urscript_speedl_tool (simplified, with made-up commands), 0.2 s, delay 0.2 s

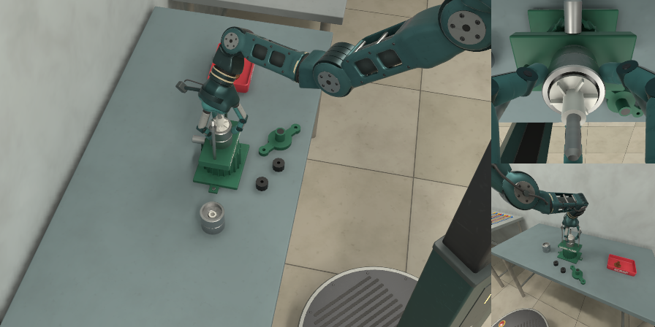R -64 1206 1043, 0 100 0, 68 0 73, 55, tips 0 -36 152, 32 18 152, -31 18 152. Base. Camera 1363, 0 79 61, 100 0 0

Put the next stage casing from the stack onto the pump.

speedl(in_tool([0.000, 0.000, 0.000, 0.00, 0.00, 0.00]), a=5)
rq_move(128)
set_thumb([0.000, -0.024, 0.000])
set_index([0.012, 0.009, 0.000])
set_middle([-0.014, 0.008, 0.000])
set_base([0.000, 0.000, 0.00])
